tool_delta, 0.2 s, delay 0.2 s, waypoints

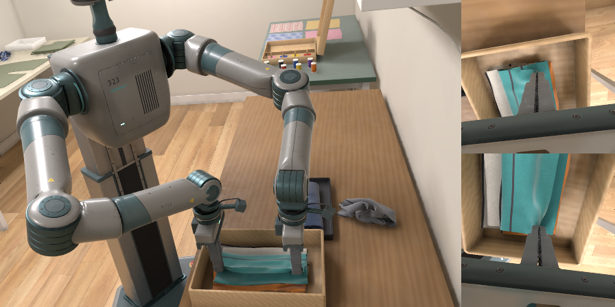R -142 835 854, 0 100 0, -17 0 -99, 3. L 64 835 818, 0 100 0, -17 0 -98, 3. Base. Camera 895, -7 50 86, 99 13 0

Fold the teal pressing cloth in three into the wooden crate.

R500506507499499499502 L499507506499501500503 B500499499
